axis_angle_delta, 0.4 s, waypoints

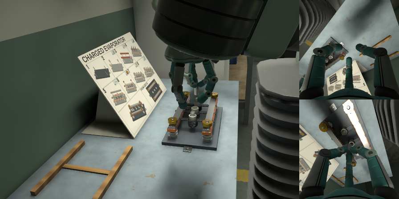R 389 -57 996, 4 -4 -100, -48 88 -5, 8, tips 0 -13 145, 9 6 145, -10 6 145. L 372 191 1051, 0 0 -100, 22 98 0, 40, tips 0 28 146, 24 -14 146, -24 -14 147. Base. Camera 272 738 1289, 31 -87 -39, -95 -30 -8

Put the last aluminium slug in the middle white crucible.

right position: 0.3 1.7 -3.0; rotation: -0.07 -0.48 0.88 1.2; gripper: 0.0; thumb: 0.0 1.8 -1.0; index: -2.0 -1.3 -1.4; middle: 2.0 -1.2 -1.4
left gripper: 4.0; index: 0.0 0.0 0.0; middle: 0.0 0.0 0.0
base: 0.0 0.0 0.0
